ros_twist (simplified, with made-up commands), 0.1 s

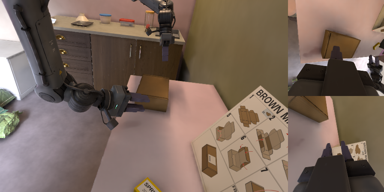R 222 -274 134, 79 55 -28, 31 3 95, 34. L 268 114 175, 17 -37 -91, 14 -91 39, 0. Base. Camera 281 -773 474, -10 85 -52, 98 17 10

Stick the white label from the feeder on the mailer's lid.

right_twist: {linear: {x: 0.000, y: 0.000, z: 0.000}, angular: {x: 0.00, y: 0.00, z: 0.00}}
right_gripper: {position: 0.034}
left_twist: {linear: {x: 0.000, y: 0.000, z: 0.000}, angular: {x: 0.00, y: 0.00, z: 0.00}}
left_gripper: {position: 0.000}
cmd_vel: {linear: {x: 0.000, y: 0.000}, angular: {z: 0.00}}
